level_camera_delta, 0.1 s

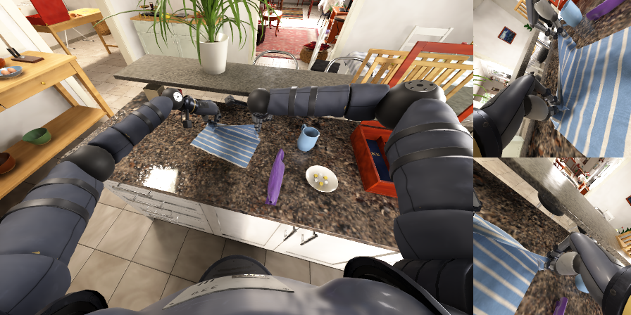R 90 444 521, 3 100 6, 31 -7 95, 0, tips 16 38 126, 24 51 126, 7 49 126, -10 43 56, -22 42 51. L -102 473 580, 9 94 32, -93 19 -30, 0, tips 13 -35 125, 23 -46 124, 8 -51 126, -10 -43 56, -22 -42 51. Base. Head -6 52. Camera 544, 0 78 62, 100 0 0

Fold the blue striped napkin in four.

R491501482502504499500t500515495i498494498m499493497r500500500l500500500 L495501493498506503500t503482494i498506498m498508495r500500500l500500500 B500500500
